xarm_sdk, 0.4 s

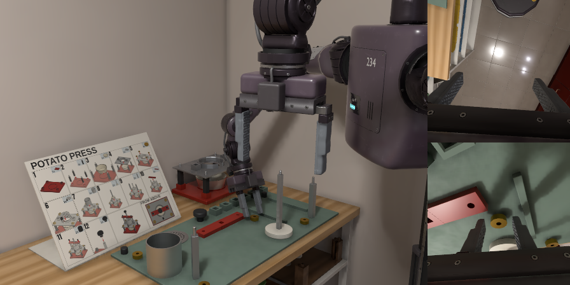R 289 -406 35, -18 38 -91, -91 -42 0, 42. L 377 277 423, 0 0 -100, -78 62 0, 110. Base. Camera 530 887 615, -9 -96 -26, -100 10 -1
right.set_servo_cartesian([288.6, -406.1, 35.1, 179.8, 24.9, -65.0])
right.set_gripper_position(324)
left.set_servo_cartesian([377.2, 277.3, 422.7, -180.0, 0.1, -128.5])
left.set_gripper_position(850)
base.move(0.0, 0.0, 0.0)

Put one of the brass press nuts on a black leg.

right.set_servo_cartesian([286.3, -401.6, 25.3, 179.8, 24.9, -65.0])
left.set_servo_cartesian([377.4, 277.6, 422.8, -179.9, 0.0, -128.5])
base.move(0.0, 0.1, 0.0)
